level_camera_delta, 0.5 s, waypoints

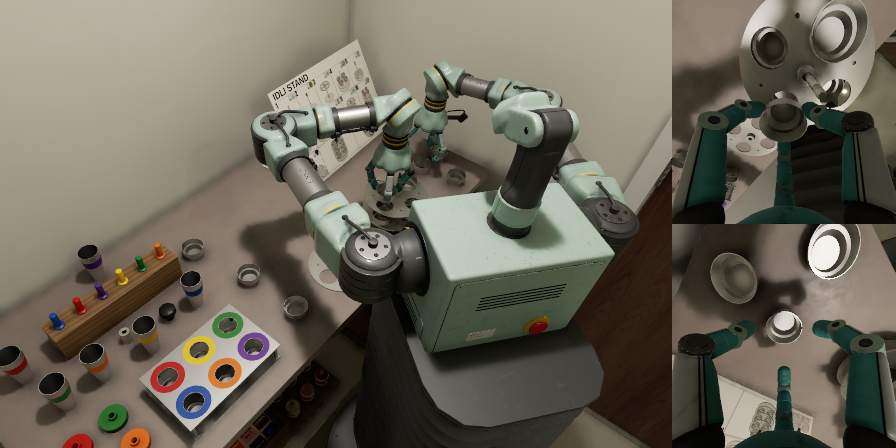R 302 890 1178, 0 100 0, -44 0 -90, 73, tips 0 -45 147, 39 23 147, -38 22 147. L 164 831 927, 0 100 0, 92 0 40, 47, tips 0 31 146, 28 -16 146, -28 -16 146. Base. Camera 969, 3 72 70, 100 -4 0

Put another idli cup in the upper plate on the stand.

R500500500500500500499t500500500i499500500m501500500 L499532498500500500485t500492497i490506496m510505496 B500500500
